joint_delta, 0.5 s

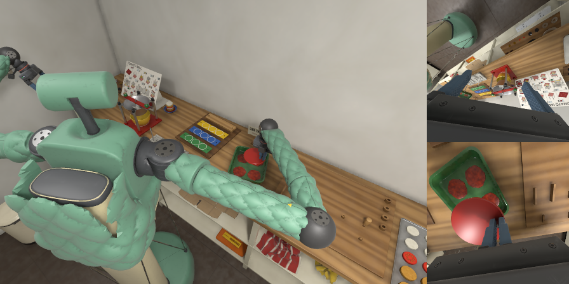R joints 92 113 -98 132 -95 86 44, 379 -628 195, 0 -1 -100, -41 -91 1, 7. L joints 109 99 -88 110 117 -97 -56, 519 639 423, 12 -41 -91, 96 29 0, 110. Torso joints 760. Base. Camera -454 -516 1098, 70 13 -70, 17 -99 -1

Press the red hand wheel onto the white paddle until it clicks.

R517377503558517518679493 L500502500501500501499500 T501
